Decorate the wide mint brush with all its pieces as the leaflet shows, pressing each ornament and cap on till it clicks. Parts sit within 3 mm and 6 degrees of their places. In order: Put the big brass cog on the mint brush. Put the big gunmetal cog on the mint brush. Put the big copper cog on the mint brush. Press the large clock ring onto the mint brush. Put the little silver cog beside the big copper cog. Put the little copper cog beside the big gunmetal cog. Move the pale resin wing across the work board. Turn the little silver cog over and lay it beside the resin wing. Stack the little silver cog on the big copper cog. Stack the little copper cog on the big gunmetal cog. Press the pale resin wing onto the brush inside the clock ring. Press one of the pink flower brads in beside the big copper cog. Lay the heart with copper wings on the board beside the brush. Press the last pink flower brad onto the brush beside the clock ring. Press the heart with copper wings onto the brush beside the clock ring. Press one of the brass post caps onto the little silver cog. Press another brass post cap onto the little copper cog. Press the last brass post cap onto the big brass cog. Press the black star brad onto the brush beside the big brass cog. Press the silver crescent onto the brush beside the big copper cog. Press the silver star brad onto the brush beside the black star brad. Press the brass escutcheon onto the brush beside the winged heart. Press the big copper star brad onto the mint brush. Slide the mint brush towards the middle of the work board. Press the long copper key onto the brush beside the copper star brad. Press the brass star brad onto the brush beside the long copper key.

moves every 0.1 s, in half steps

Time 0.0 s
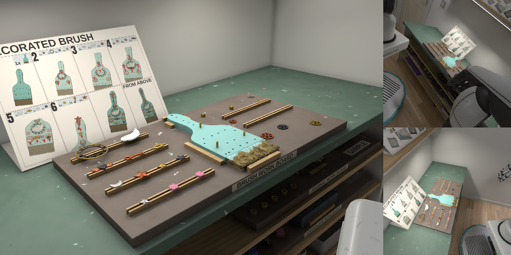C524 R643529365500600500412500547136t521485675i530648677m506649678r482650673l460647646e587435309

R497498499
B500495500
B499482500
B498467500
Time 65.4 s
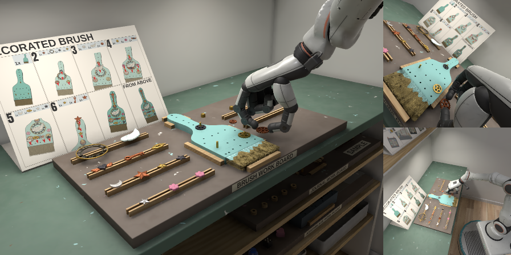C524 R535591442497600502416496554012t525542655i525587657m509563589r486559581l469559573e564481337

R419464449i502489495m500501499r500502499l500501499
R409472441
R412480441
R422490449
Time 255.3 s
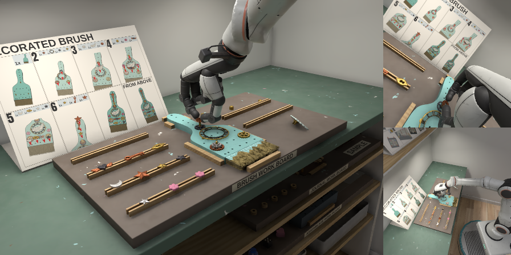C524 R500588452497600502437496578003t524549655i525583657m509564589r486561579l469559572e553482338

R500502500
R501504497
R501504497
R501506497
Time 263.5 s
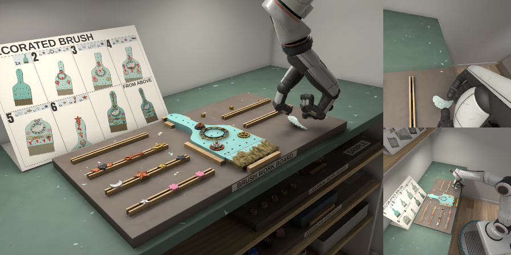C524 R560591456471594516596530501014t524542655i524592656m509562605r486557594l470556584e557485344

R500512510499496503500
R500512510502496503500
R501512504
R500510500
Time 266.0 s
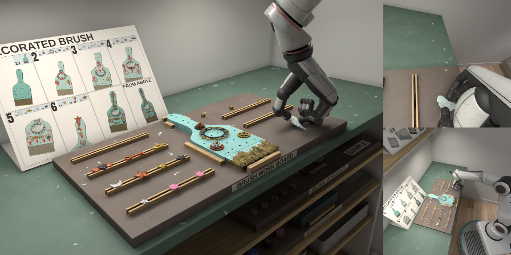C524 R560595458469594516595531503011t525543655i525588657m509562600r486558589l470557580e558486347

Rt500504500i500497500m500500506r500499505l501498504
Rt500507500i501495500m500500505
Rt500506500i501495500
Rt500503498i500497498
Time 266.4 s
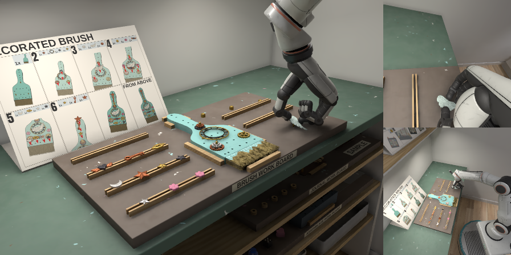C524 R560595458469594516595531503008t524545656i525588658m509562605r486557594l470555584e558486347

Rt500503497i500496497m500500498r499500498l500501498
Rm500500496r499501497
Rt501504498m500500496r500500496l500501497
Rm500500496r500501497l500501497
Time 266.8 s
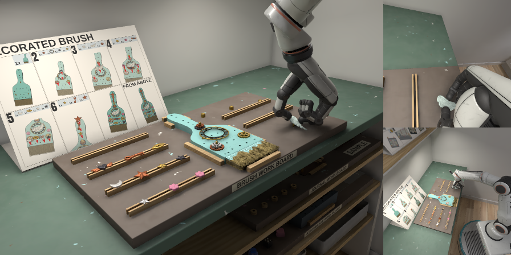C524 R560596458469594516595531503008t525545654i525587656m509562602r486557591l470556582e558486347

Rt501506498i501495498m500500497r500501497
hold
Rt500507498i501494498m500500498r500501497l501500498
R499500498
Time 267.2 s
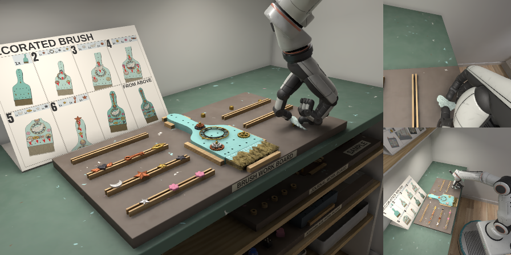C524 R560595458469594516595531503008t525545654i525587656m509562598r486558588l469557580e558486347

R498500497t500508497i501493497m500500497r500500497l501500498
hold
Rt501509497i502491496m500500498r500501498l500501498
hold
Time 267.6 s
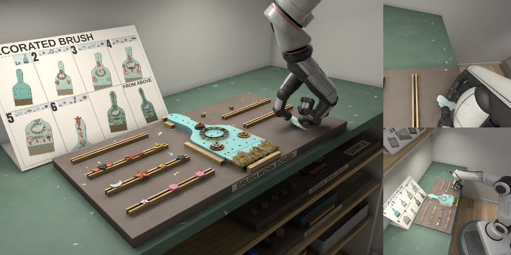C524 R560595458469594516595531504008t525545654i525587657m509562596r486558585l470557577e558486347

Rt501510496i502490496m500501498r500501498
R499494498
R499482498t500512495i501489495m500501498l500500499
R497474499502492499500t501513495i502488494m500500498r499501498l500501498
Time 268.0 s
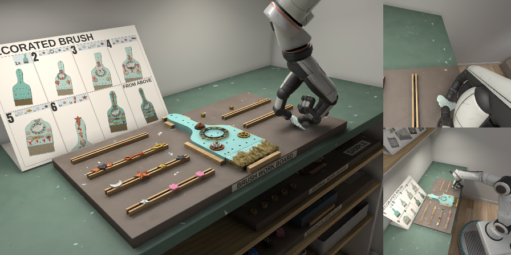C524 R559594458469594516595531503008t525546654i525587657m509563594r486559583l469558576e558486346

R493478497504478499500
R486486493506466498500i503486493m500500498
R477488491508462497500
R472488490508464497500t501514494i502485492r500501498l501500499
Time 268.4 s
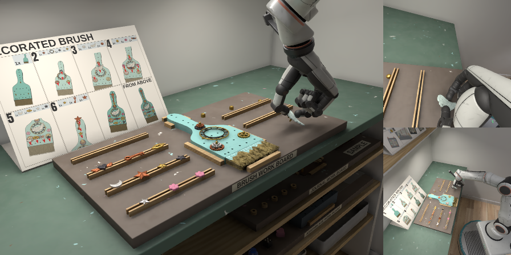C524 R556591457467594512592529525008t525546654i525587657m509563591r485560582l469559574e558483341

R472490490506464498500
R473492489506464498500i503484492m500501498l500500498
R472492488508462497500
R470492489509464499500
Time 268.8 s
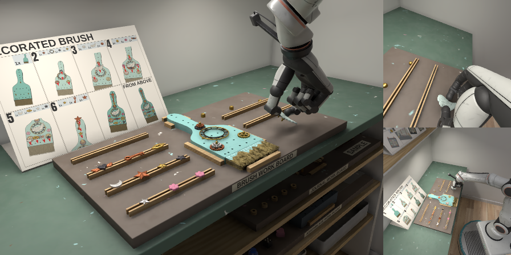C524 R550589455467594507582525552008t525546654i525587657m509564590r486561580l469559573e558481335

R472494490507464500500
R472494490507462500500
R472494490506462498500
R472494490506464498500
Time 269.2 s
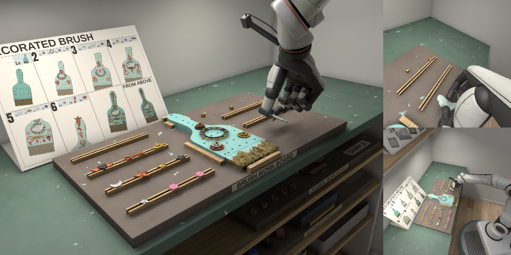C524 R544588453467594502564521574008t525546654i525587658m509564589r486561580l468559572e559479330

R470496489507464500500
R470494489507464500500
R472494490507464500500
R472496490507462500500
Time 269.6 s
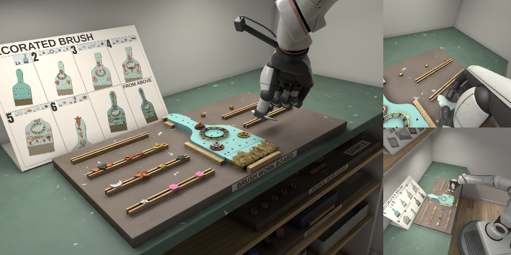C524 R537587451469595498542516589008t525546654i525587658m509564589r486561580l468559572e559478327

R472496490507464500500
R470496489507464500500
R469496490506464501500
R469496490506462501500
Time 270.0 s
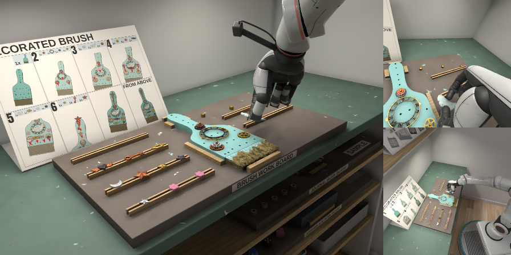C524 R531587449472596494516510598008t525546654i525587658m509564589r486561580l468559572e559478327

R469496490507462500500
R469496490507464500500
R469498490506464501500
R469498490506462501500
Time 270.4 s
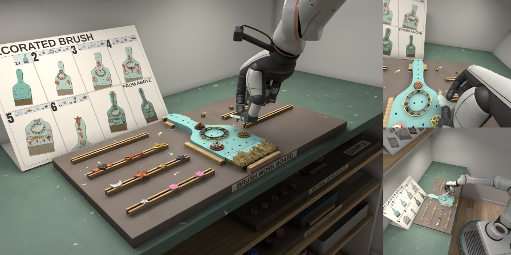C524 R524587447476597492488505599008t525546654i525587658m509564589r486561580l468559572e559479328

R468498488506462501500
R468498488506464501500
R468500488506464501500
R469500490506462501500
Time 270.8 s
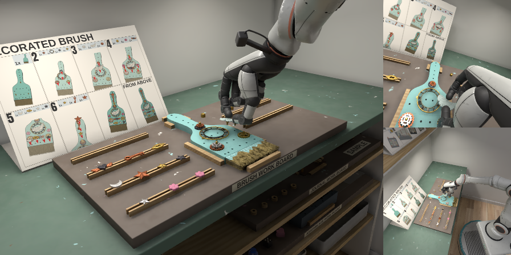C524 R518587444480597490461501592008t525546654i525587658m509564589r486561580l468559572e559479330

R468500488504462499500
R468502488504464499500
R468502488506462501500
R473506489506462501500
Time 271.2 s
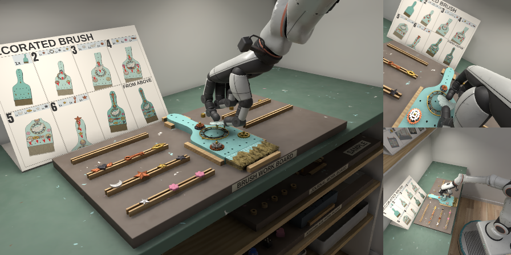C524 R511588442485598490436498577008t525546654i525587658m509564589r486561580l468559572e558481335

R477508491506462501500
R486508493504470499500
R492506496503478501500
R496504498501486502500
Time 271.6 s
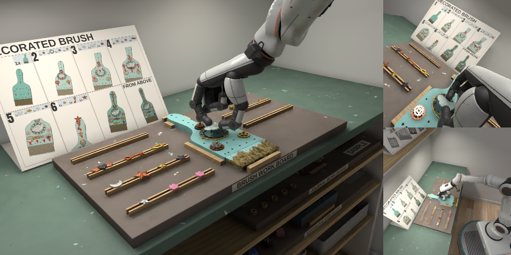C524 R508589441488599491420496560008t525546654i525587658m509564589r486561580l468559572e557482339

hold
hold
hold
hold
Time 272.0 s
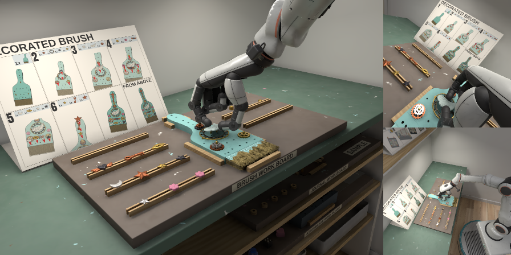C524 R508590441488599490419496558008t525546654i525587658m509564589r486561580l468559572e557483340

R501500494509502499500t501514495i503484490r500501499l501501500
R501502494517502500500
R500500493523500501500
R501502494523500501500
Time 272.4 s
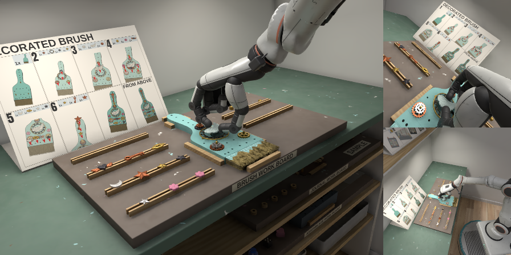C524 R508590441488599503419488557008t525546655i525587657m509564589r486562580l469560572e558481336

R501502494
R501504497
R500506500
R500508500
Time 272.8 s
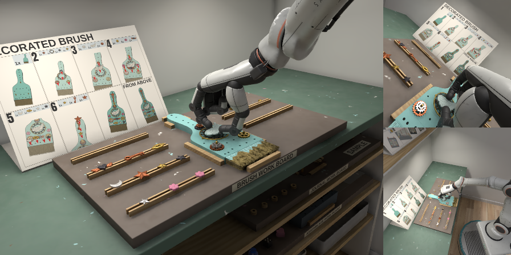C524 R508591441487599506419486557008t525546655i525587657m509564589r486562580l469560572e558480334

R501506497
R499508498
R499506498500500500500
hold
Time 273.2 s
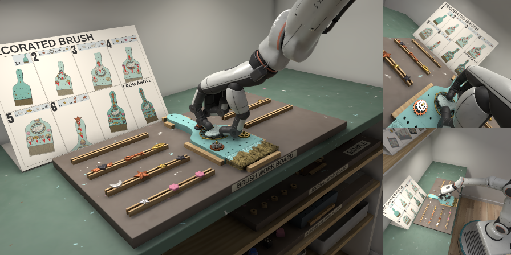C524 R508592441487599507419486557008t525546654i525587657m509564589r486562580l469560572e558481334

hold
R496504498493500490500
R494504499489500483500
R496508501491500487500
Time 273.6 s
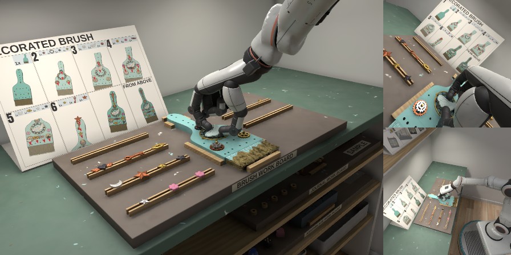C524 R508592441495600502419495558009t524546655i525587656m509564589r486562580l469560572e557481335

R499512498
R499516498
R501520497
R501524497
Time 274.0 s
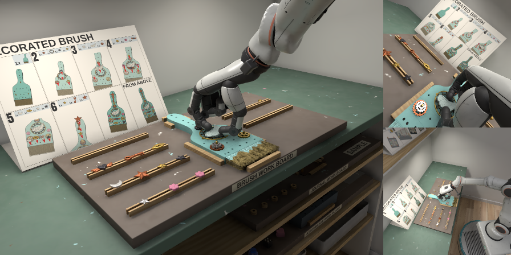C524 R508593441495600501419495558009t525545654i525587655m509564589r486562580l469560572e557481336

R501524497t501516494i502486495
R499524496
Rt501513496i502489496r500499500
Rm500499501r500499501l501499501
hold
R499520496t500509498i501492498
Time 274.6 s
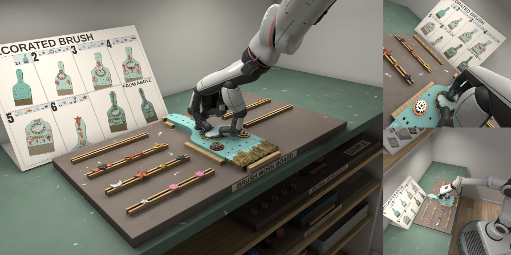C524 R508593441495600502419495558009t525545654i525587655m509563590r486561581l469559573e557481336

R499510496t500503499i500497499m500501500l500501500
R498498497t500499500i500500501m500501499r500500499l500501499
R499496498t500498500i500501500
Rt500497500i500502500
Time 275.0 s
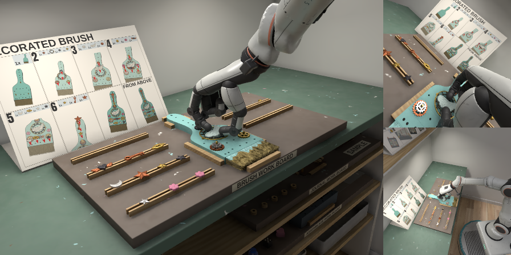C524 R508593441496600501419496558011t524544654i525587655m509564589r486561580l469560572e557481336

R501494497t500497500i499504500
R501492497t500496500i499504500
R501486497t501496500
R499480496500498500500t501497500i500501500
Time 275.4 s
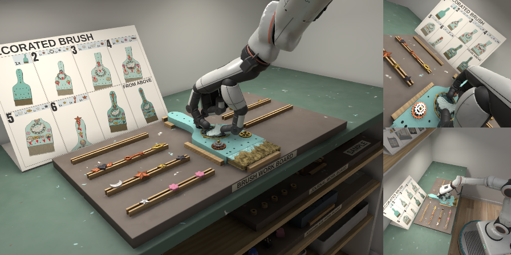C524 R508591441496600501418496558017t524540655i525591655m509564589r486561580l469560572e557481335

R495478479500488500500
R490480461500476500500t500500499i500501500m500499503r500499502l500499502
R484488438501470497500t500501500m500499508r500498506
R480494421499470498500t500505500i500499501m499498516r500497514l501496512
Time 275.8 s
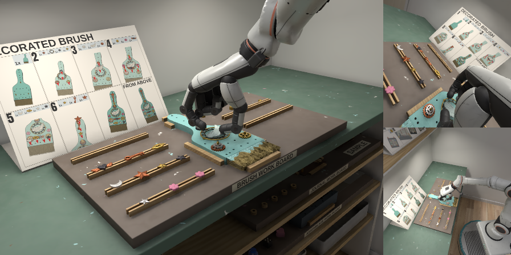C524 R505588431497600501410496543017t524539654i525592656m509563595r486559584l468558574e557479331

R477496416500472500500t500506501i500496501
R479498415498470501500t500505500
R478500414497470499500t500503500i501495500
R478502418497470499500t500502500l501500501
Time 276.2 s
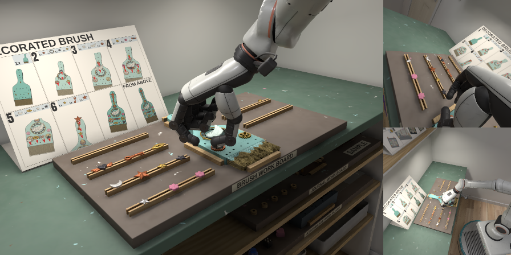C524 R500588413497600501403496522009t525545655i525588657m509562605r486557594l469555584e558477322

R479504427497470499500i500498500
R485506442497472499500t500500499i500498499r500500499
R489508459497478499500t501504497i501494497m500500497r500500497l500501497
R493510476497484499500t500500499i500498500m501500500r500499500l500501500
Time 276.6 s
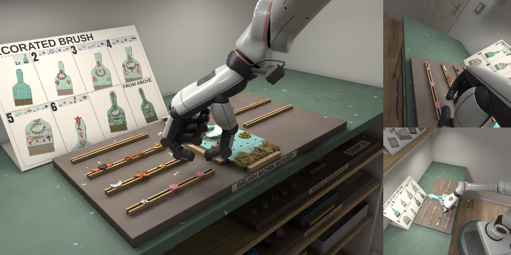C524 R497589402497600501400497504004t525547653i526584655m509562604r486557592l470556583e558477318

R497506488t500504499i500496499m500500498r500500498l500500498
Rt499499502i499503502m500500502r500500502l500500502
hold
hold
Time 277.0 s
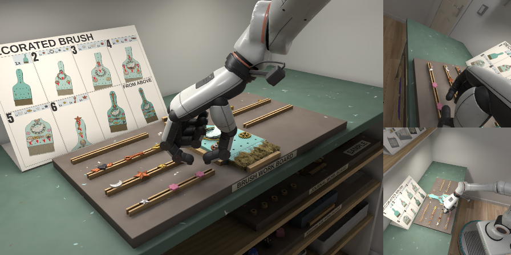C524 R497590401497600500400497502005t524547654i525586657m509561605r486557594l469556585e558477319

R501508497i500501500
R501514494500502500500
R502518492
R502518492501502502500
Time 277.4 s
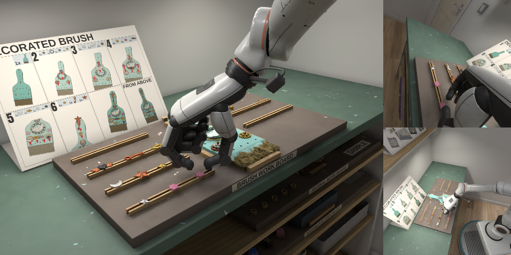C524 R497593400497600500400497503006t524547655i525586657m509562605r486557594l469556585e558477319

R501516494
R499510498500502500500
R500506500
hold
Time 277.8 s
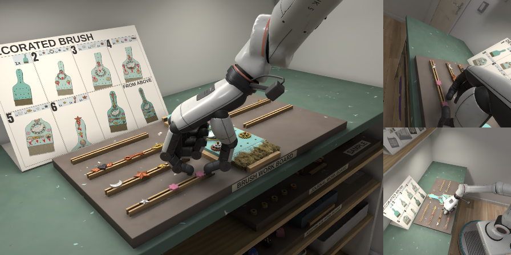C524 R497595399497600500400497504006t524547655i525586657m509562605r486557594l469556585e557477320

R501500497
Rt500503500i500497500
Rt500506500i500495500
R500500500i500495500
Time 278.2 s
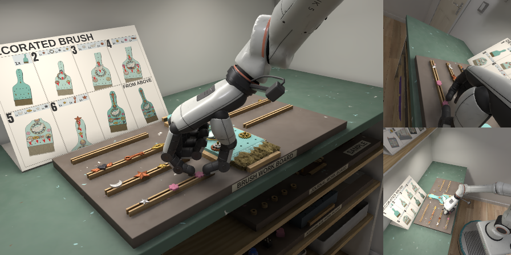C524 R497595399497600500400497504000t524551655i525583657m509561605r486557594l469556585e557477320

Rt500504500i500495500
Rt500500499i500498499r500500499
Rt501505496i501494496m500500497r500500496l501500497
Rt501510494i502490494m500500495
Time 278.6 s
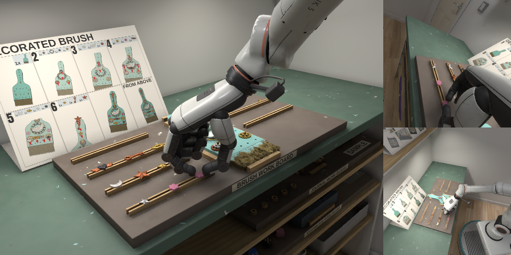C524 R497595399497600500400497504001t524550655i526582657m509561604r486557592l470556583e557477320

Rt502512494i502489494r500500496l501501496
Ri502488494m500500495r500500496l501501496
Rm500500496r500500496
Rm500500496r500500496l501501497
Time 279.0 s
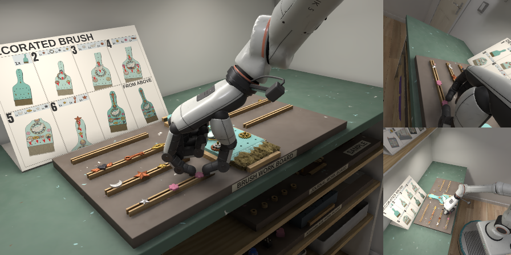C524 R497595399497600500400497504001t525550655i526582657m509562597r486557587l470557579e557477320

Rm500500496r500501496l500501497
Rm500500496r499501496l500501497
R500496500m500500496r499501496l500501497
R500486500m500501496r499501496l500501497
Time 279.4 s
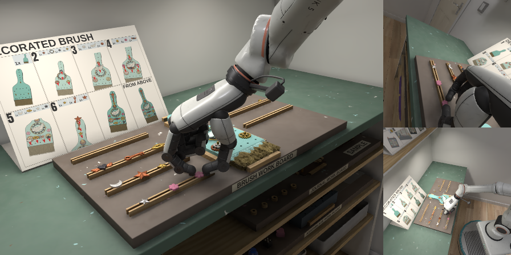C524 R497595399497600500400497504001t525550655i526582657m509562592r486558582l469559575e557477320

R501476502
R504472517500498500500
R506474537m500502498r500502499l500500499
R507480560500498500500
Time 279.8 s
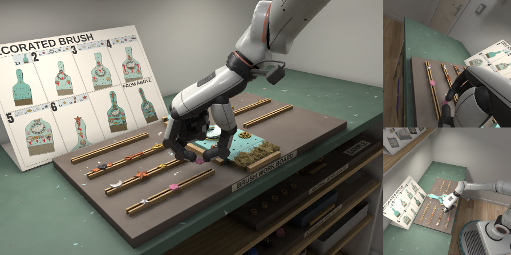C524 R498589405497600500400497503002t525550655i526582657m509564589r486559580l469559573e558477321

R509484576500496500500
R511490584
R511496584500498500500
R510504571500498500500
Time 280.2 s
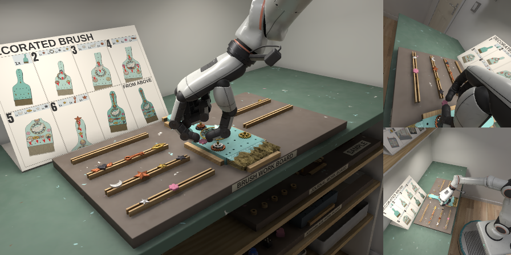C524 R500588423497600499400497500002t525550655i526582657m509564589r486560580l469559573e555481335

R508508555502498499500
R505512535
R502514518503498501500
R502510506
